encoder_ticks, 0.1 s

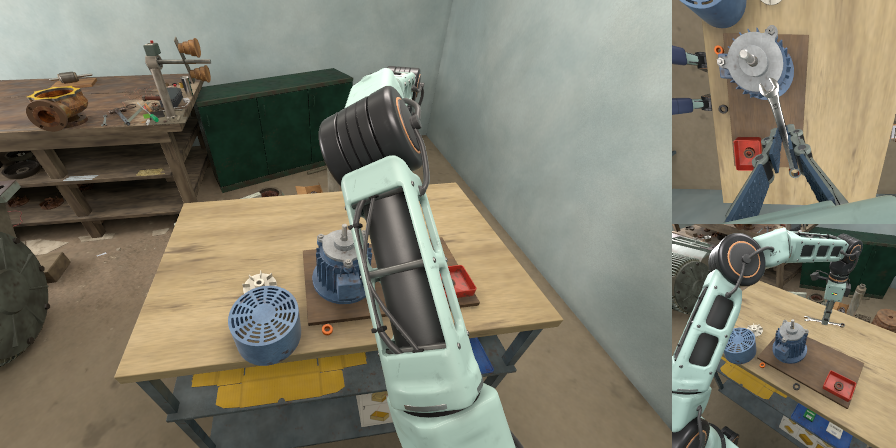R joints -15 49 -44 63 32 79 48, 636 -80 239, -1 0 -100, 95 30 -1, 12. Torso joints 384. Base. Head -7 40. Camera 4 125 710, 76 -9 -65, -11 -99 0
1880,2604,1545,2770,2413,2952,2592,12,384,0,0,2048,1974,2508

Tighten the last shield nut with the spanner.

1889,2616,1533,2816,2428,2910,2645,0,384,0,0,2048,1974,2507
